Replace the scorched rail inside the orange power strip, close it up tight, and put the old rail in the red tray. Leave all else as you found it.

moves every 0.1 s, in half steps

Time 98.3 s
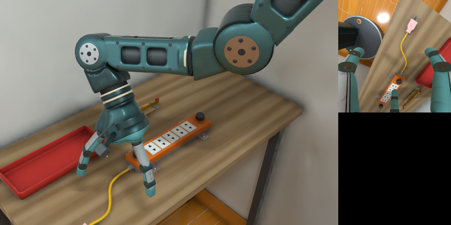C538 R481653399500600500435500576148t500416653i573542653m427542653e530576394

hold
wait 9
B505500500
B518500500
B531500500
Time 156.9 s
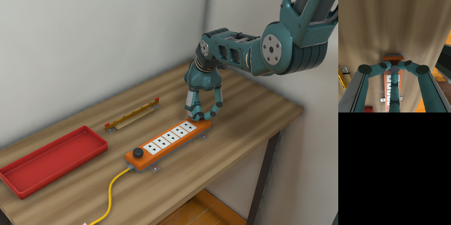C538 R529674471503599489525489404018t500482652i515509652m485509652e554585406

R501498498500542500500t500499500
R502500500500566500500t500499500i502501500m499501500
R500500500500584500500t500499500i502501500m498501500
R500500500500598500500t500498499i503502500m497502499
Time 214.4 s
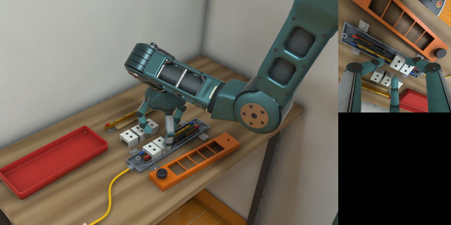C538 R503672447500600500427500432057t500463652i532519653m468519653e545612400

R502544491
R500536500
R499522502
hold
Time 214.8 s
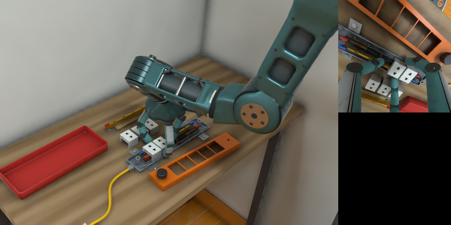C538 R503679447500600500427500432057t500463652i532519653m468519653e545612400

R500502500
hold
hold
Rt500504500i496498500m505497500
Rt500510500i491495500m510494500
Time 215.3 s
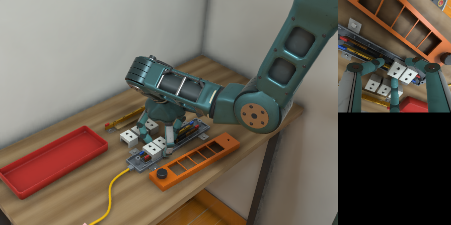C538 R503679447500600500427500432053t500465652i531518653m470517653e545612400

Rt500512500i489494500m511493500
Rt500512500i489494500m512493499
Rt500512500i500500499m501500499
Rt500505500i495497498m505497498
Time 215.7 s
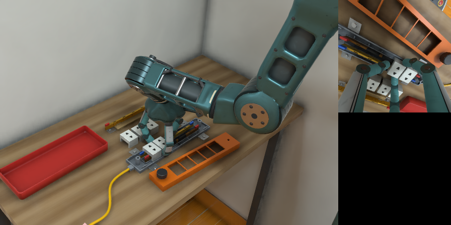C538 R503679447500600500427500432037t500480652i527515654m474515654e545612400

Rt500504497i486492494m514492494
Rt500509493i476486489m525486488
Rt500517489i467481481m533481480
Rt500515491m533481480
R500496500t500513493
R500490500
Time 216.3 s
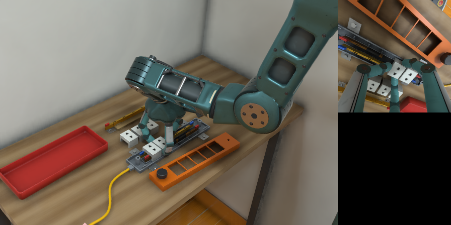C538 R503679447500600500427500432032t500484649i525514653m476514653e545612400

R500482500
R500474500
R502474500i468482481
R500472500i468482481
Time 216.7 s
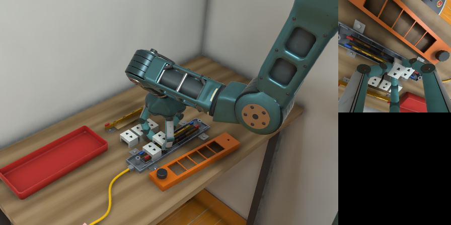C538 R503674447500600500427500432031t500485649i525514653m476514653e546613400

R501472510i468482481m533482480
R499474537498500500500
R499482568499500502500
R499494593497500503500
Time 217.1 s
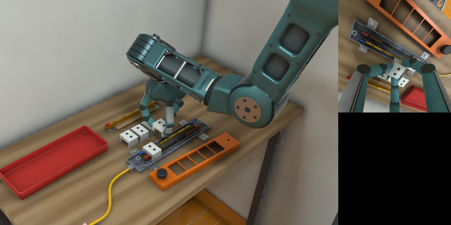C538 R503670456499600499427498432031t500485649i525514653m476514653e543612403

R499508601497500503500
R499518595497500503500t500511494i468483481m533482480
R499528570i468483481m533482480
R501538535500500502500i467483481m533482480
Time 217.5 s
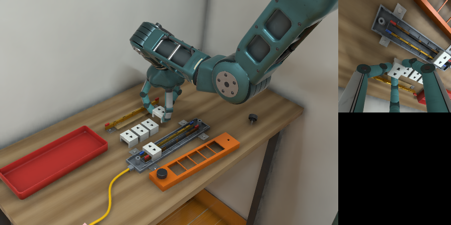C538 R503674473497600496427495432031t500484649i525514653m476514653e537607415

R500540508i467483481m533482480
R501532498t500511495i467483481m533482480
R500518500i467483481m533483480
R500508500i467483481m533483480
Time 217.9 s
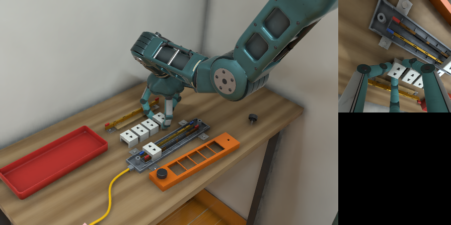C538 R503680474497600497427495432031t500484649i525514653m476514653e536607417

Ri467483481m533483480
Ri467483480m533483480
Ri467483480m533483480
Rt500507497i479489490m522489490
Rt500501500i496498499m504498499
Rt500499500i501500500m499500500
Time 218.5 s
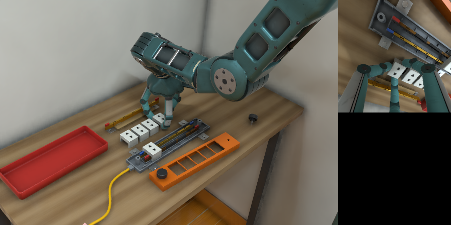C538 R503680473497600497427496432033t500484650i526515653m475515653e536607417

Rt500499500i501501500m499501500
Rt500498500i501501500m499501500
Rt500497500i501501500m499501500
Rt500489501i505503499m495503499
Rt500484502i508505499m492504499
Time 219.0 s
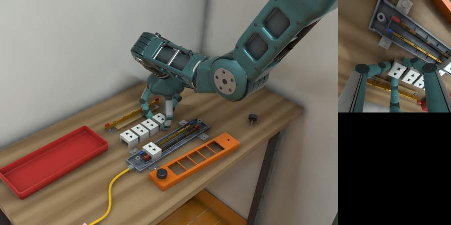C538 R503680473497600497427495432040t500479650i528516653m472516653e536607417

Rt500486502i506503499m495503499
Rt500491502i502501500m498501500
Ri498499500
Rt500497501i498499500
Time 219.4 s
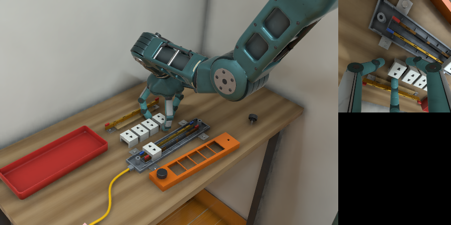C538 R503680473497600497427495432057t500465652i533519652m468519653e536607417

R500496500
R500484500t500499500
R500474500
R498466500
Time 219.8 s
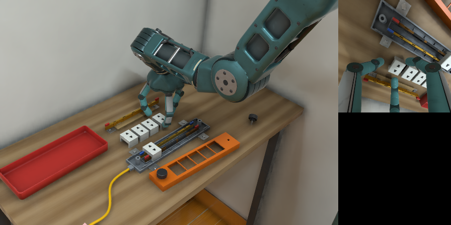C538 R503676474497600497427495432057t500463653i532519652m468519653e536607416

R498466490
R494470468502500500500
R490476443501500498500
R486482421501500498500
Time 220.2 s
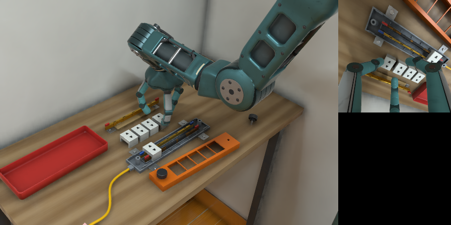C538 R501670466497600498427497432057t500463653i532519652m468519653e538609412

R483488409501500498500
R484498403501500498500
R483506409501500498500
R487514423501500498500
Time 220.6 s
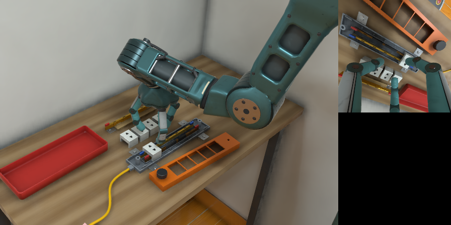C538 R498670447499600500427500432057t500463653i532519652m468519653e542611402

R490522443
R495534470
R498540490
R500534500
